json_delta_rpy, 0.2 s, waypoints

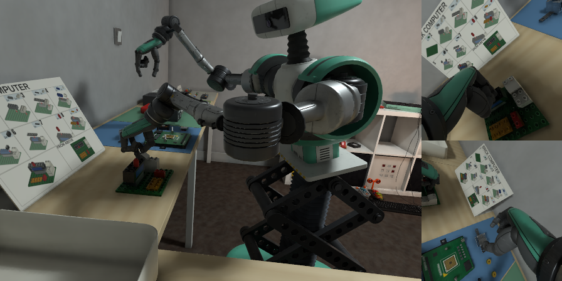R 558 -305 287, -1 0 -100, 91 42 -1, 25, tips 15 19 124, 15 74 125, 6 44 74, -10 40 66, -21 39 60. L 563 24 69, 2 -1 -100, -96 27 -2, 0, tips 21 -43 80, 18 -44 123, 6 -44 74, -10 -40 66, -22 -38 60. Base. Camera 464 778 379, -15 -94 -31, -99 14 6

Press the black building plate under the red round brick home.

{"right": {"position": {"x": 2.4, "y": -0.4, "z": -1.1}, "rotation": {"roll": 0.0, "pitch": 0.1, "yaw": 0.0}, "grip": 0.25, "thumb": {"thumb_x": 0.1, "thumb_y": 0.1, "thumb_z": 0.0}, "index": {"index_x": 0.0, "index_y": 0.6, "index_z": 0.0}, "middle": {"middle_x": 0.0, "middle_y": -0.1, "middle_z": -0.7}, "ring": {"ring_x": -0.1, "ring_y": 0.2, "ring_z": -0.4}, "little": {"little_x": 0.2, "little_y": 0.0, "little_z": 0.1}}, "left": {"position": {"x": -3.2, "y": 1.1, "z": -8.9}, "rotation": {"roll": 0.7, "pitch": 1.3, "yaw": 0.0}, "thumb": {"thumb_x": 0.2, "thumb_y": -0.3, "thumb_z": -0.1}, "index": {"index_x": -1.5, "index_y": -6.6, "index_z": 2.0}, "middle": {"middle_x": -0.1, "middle_y": -0.2, "middle_z": 0.2}, "ring": {"ring_x": 0.0, "ring_y": 0.4, "ring_z": 0.5}, "little": {"little_x": 0.1, "little_y": 0.0, "little_z": -0.1}}}
